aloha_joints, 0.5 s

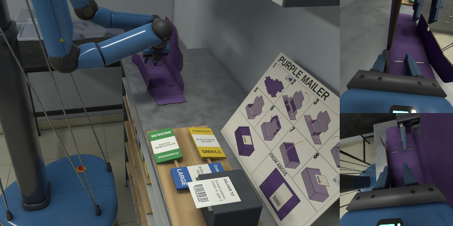R joints -10 -2 107 41 -96 107, 414 -7 83, -1 67 -75, 100 2 0, 36. L joints 11 11 68 61 -96 72, 480 93 21, -3 -89 -45, -100 5 -4, 48. Torso joints 749. Base. Camera 170 -1210 637, 22 81 -55, 97 -24 4
[0.187, 0.199, 1.189, 1.071, -1.678, 1.262, 0.51, -0.176, -0.028, 1.868, 0.723, -1.670, 1.865, 0.39, 0.749, 0.000, 0.000, 0.000]

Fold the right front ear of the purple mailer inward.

[0.179, 0.194, 1.181, 1.050, -1.653, 1.240, 0.51, 0.221, -0.242, 2.018, 0.891, -1.893, 1.570, 0.39, 0.749, 0.000, 0.000, 0.000]
